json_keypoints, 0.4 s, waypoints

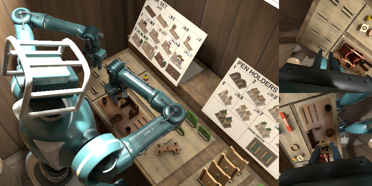R 332 51 147, 1 0 -100, -100 9 -1, 33. L 372 271 163, 1 0 -100, 26 -97 0, 22. Base. Camera -95 -573 1191, 40 45 -80, 74 -67 -1
{"right": {"points": [331.6, 50.8, 267.5, 358.7, 48.7, 147.6, 306.0, 53.8, 147.3]}, "left": {"points": [371.0, 271.1, 282.7, 377.0, 251.3, 162.7, 366.2, 291.4, 162.7]}, "base": [0.0, 0.0, 0.000]}

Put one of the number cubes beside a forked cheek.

{"right": {"points": [314.7, 53.8, 197.5, 324.5, 53.3, 77.5, 304.5, 54.4, 77.5]}, "left": {"points": [371.8, 269.4, 283.5, 377.9, 249.9, 163.4, 367.2, 290.1, 163.6]}, "base": [-0.5, 0.0, 0.000]}
